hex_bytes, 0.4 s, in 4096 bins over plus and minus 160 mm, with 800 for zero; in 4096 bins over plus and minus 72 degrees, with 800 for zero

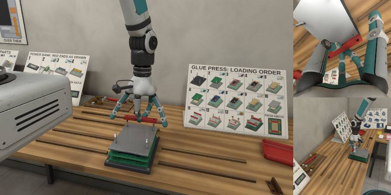R -10 256 543, 0 100 0, 22 0 98, 15, tips 0 -17 146, 94 -30 144, 9 12 146, -9 12 146, -89 -29 145. Base. Camera 361, 1 32 95, 100 -4 0

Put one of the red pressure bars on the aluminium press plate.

80480189A800800800FF6800800800800800800800800800800800800800800800800800800
